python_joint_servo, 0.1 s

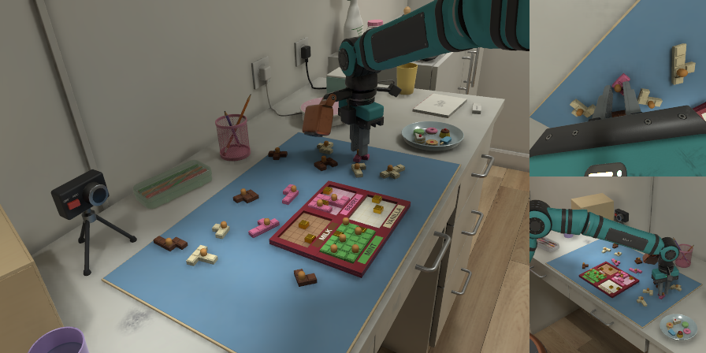R joints 33 22 90 0 68 -100, 730 -427 33, 0 0 -100, -92 38 0, 20. Camera 261 430 527, 59 -64 -50, -77 -64 -9
arm.servo_j([0.569, 0.384, 1.570, 0.003, 1.182, -1.749])
arm.gripper.move(0.020)

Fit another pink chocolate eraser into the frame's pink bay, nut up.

arm.servo_j([0.569, 0.385, 1.572, 0.004, 1.178, -1.750])
